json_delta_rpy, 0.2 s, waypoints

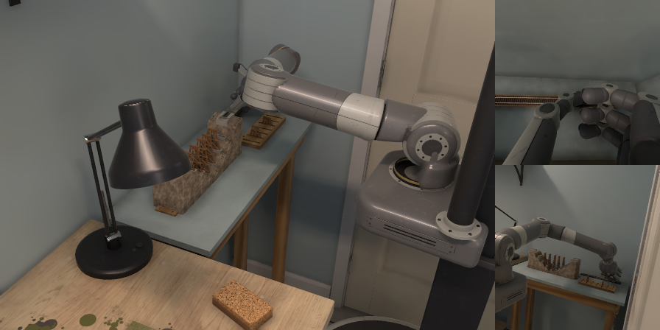R 752 -263 889, 64 4 -77, 10 -99 3, 0, tips 0 0 176, 30 14 132, 0 14 132, -30 14 133. Base. Camera -121 1131 1686, 43 -74 -52, -86 -51 3

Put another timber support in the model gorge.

{"arm": {"position": {"x": -23.1, "y": -2.8, "z": -0.1}, "rotation": {"roll": 0.1, "pitch": 0.5, "yaw": -0.2}, "thumb": {"thumb_x": 0.0, "thumb_y": 0.1, "thumb_z": 0.1}, "index": {"index_x": 0.0, "index_y": 0.1, "index_z": -0.1}, "middle": {"middle_x": 0.0, "middle_y": 0.1, "middle_z": 0.2}, "ring": {"ring_x": 0.0, "ring_y": 0.1, "ring_z": -0.1}}, "base": {"forward": -0.2, "left": 0.0, "turn_left": 0.0}}
